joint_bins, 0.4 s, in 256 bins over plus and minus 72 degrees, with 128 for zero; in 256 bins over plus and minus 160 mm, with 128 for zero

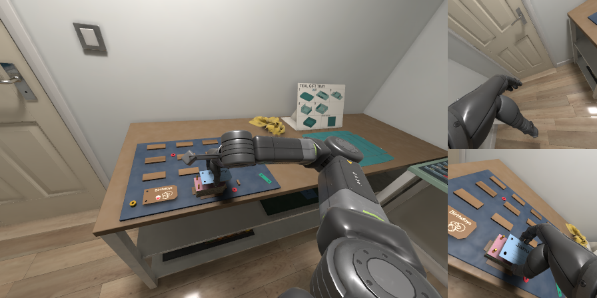R joints 88 68 -70 138 56 -98 85, 427 -270 80, 1 0 -100, 93 -36 1, 53, tips 15 12 124, 23 79 125, 6 80 125, -10 42 56, -22 41 51. L joints 134 85 -79 105 92 -98 20, 404 450 289, 0 0 -100, -100 0 0, 96, tips 15 12 123, 21 -106 124, 4 -106 125, -13 -107 122, -28 -104 102. Torso joints 176. Base. Head -38 30. Camera 152 -55 469, 59 -53 -61, -60 -79 11

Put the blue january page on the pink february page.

131 122 123 126 126 126 132 102 128 128 128 128 128 128 128 128 128 128 128 128 128 128 128 128 128 128 128 128 128 128 255 128 128 128 128 128 128 128 128 128 128 128 128 128 128 128 128 128 128 128 128 128
